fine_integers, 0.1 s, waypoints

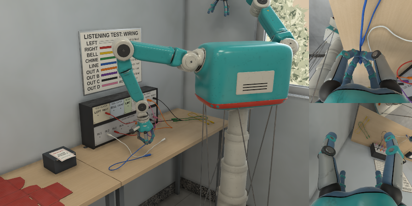R 480 -90 1488, 14 10 -98, -17 98 7, 126, tips 0 -73 123, 72 0 123, 0 72 123, -72 0 123. L 70 473 850, 10 -15 -98, 20 97 -13, 6, tips 0 7 121, 8 0 122, 0 -12 124, -12 0 124. Base. Camera -1316 776 1485, 93 -23 -29, -24 -97 -1
47979,-8969,148766,-2396,29769,1291,12610,0,-7257,12321,7237,0,12328,0,7240,12327,-7238,0,12328,6997,47297,84973,2933,30082,-2101,560,0,703,12121,830,0,12184,0,-1197,12379,-1204,0,12378,0,0,0

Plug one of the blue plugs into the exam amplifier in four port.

48042,-8994,148740,-2213,29863,1241,12610,0,-7253,12323,7235,0,12329,0,7235,12329,-7235,0,12329,12585,47796,88988,-4895,29683,-1541,0,0,-897,11021,-1772,0,10183,0,1903,10079,1896,0,10078,-116,3,10
